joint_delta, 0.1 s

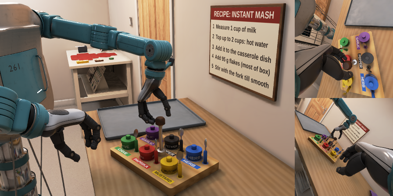R joints 64 75 -73 97 133 -41 -67, 476 -302 233, 18 30 -94, 47 81 34, 28, tips 15 26 125, 24 68 125, 6 69 125. L joints 83 -2 -84 35 87 -91 -146, 577 58 175, 46 -8 -88, 89 -2 46, 45, tips 16 -17 124, 24 -77 126, 6 -77 126. Torso joints 382. Base. Camera 762 -817 530, -24 92 -31, 97 23 -5

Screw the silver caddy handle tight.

R500500500500500500500499t500500500 L533538522591510455556499t500499500i500500500m500500500 B500500500
